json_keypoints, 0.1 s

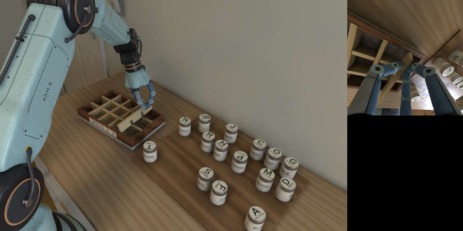R 509 249 87, 8 -23 -97, 18 -95 24, 4, tips 0 -13 146, 4 6 144, -6 6 144. Base. Camera 26 -410 678, 54 57 -62, 73 -69 1
{"arm": {"points": [499.2, 277.1, 203.3, 506.5, 260.4, 84.1, 510.6, 237.7, 89.9], "thumb": [0.0, -13.5, 146.0], "index": [4.3, 6.4, 144.1], "middle": [-5.8, 6.2, 143.7]}, "base": [0.0, 0.0, 0.000]}

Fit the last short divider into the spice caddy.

{"arm": {"points": [499.1, 277.2, 200.7, 505.1, 269.8, 79.1, 512.1, 228.0, 89.8], "thumb": [0.0, 12.4, 129.1], "index": [-20.6, -12.6, 120.5], "middle": [19.1, -11.0, 121.7]}}
